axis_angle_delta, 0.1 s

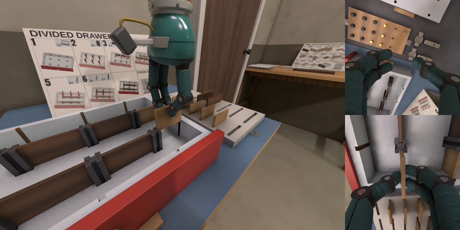R 374 -148 82, 5 0 -100, 98 17 5, 0, tips 0 -8 145, 12 9 146, -12 8 146. L 393 366 234, 0 -1 -100, 91 41 0, 31, tips 0 25 145, 12 -23 147, -12 -23 147. Base. Head -30 30. Camera 186 -46 190, 75 -44 -50, -50 -86 0

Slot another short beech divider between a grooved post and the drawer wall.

right position: 0.0 0.0 -1.8; rotation: -0.12 0.98 -0.15 0.1; thumb: 0.0 2.1 -1.3; index: 0.0 -1.7 -0.8; middle: 0.0 -1.8 -0.9
left position: 0.0 0.0 0.0; gripper: 3.1; thumb: 0.0 0.1 0.0; index: 0.0 -0.1 0.0; middle: 0.0 -0.1 0.0
base: 0.0 0.0 0.0
head: 0.1 0.0
